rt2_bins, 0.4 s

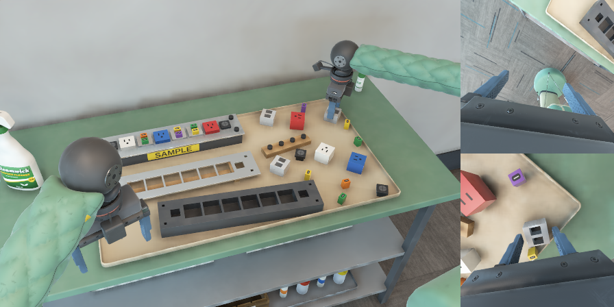R 848 -516 45, 0 0 -100, 50 -86 0, 59. L 545 344 313, 0 0 -100, 0 -100 0, 110. Camera 52 432 1004, 59 -40 -70, -55 -83 1

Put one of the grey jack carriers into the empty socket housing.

0 128 128 127 128 128 128 183 128 128 128 128 128 128 0
